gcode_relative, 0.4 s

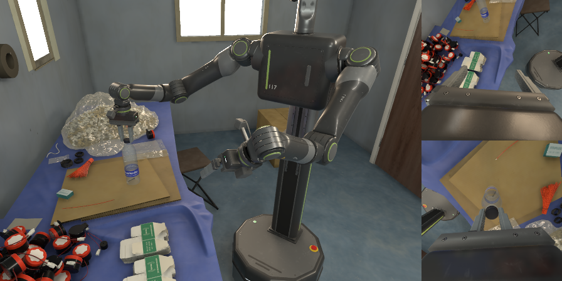R 526 -544 239, 0 0 -100, 44 -90 0, 29. L 617 -5 320, -10 -68 -72, -87 41 -27, 110. Camera 1209 372 786, -73 -51 -46, -57 82 0

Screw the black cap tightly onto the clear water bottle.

T1 G91 G1 X0.0 Y0.0 Z0.0 A0.0 B0.0 C0.0 S0.0
T2 G91 G1 X-11.3 Y-7.3 Z21.2 A-2.8 B4.0 C-2.7 S110.0
